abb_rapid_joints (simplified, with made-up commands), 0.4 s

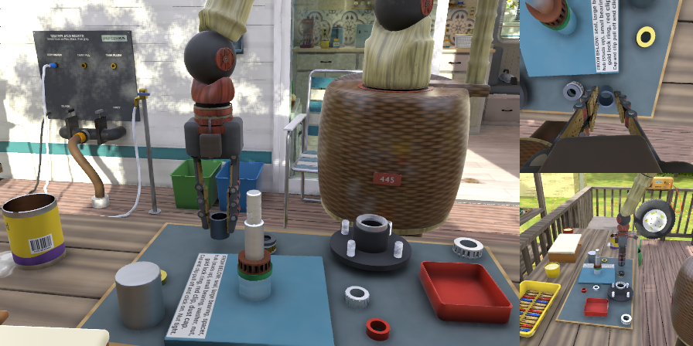R joints 32 29 34 90 1 27 -45, 504 -291 73, 0 1 -100, 21 -98 -1, 34. Torso joints 266. Camera 1137 -26 400, -90 -27 -34, -28 96 -1
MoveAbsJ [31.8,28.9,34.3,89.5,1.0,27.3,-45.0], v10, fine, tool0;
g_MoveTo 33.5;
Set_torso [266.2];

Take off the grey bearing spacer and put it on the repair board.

MoveAbsJ [31.6,31.4,35.3,88.2,0.3,24.9,-44.2], v80, fine, tool0;
g_MoveTo 28.0;
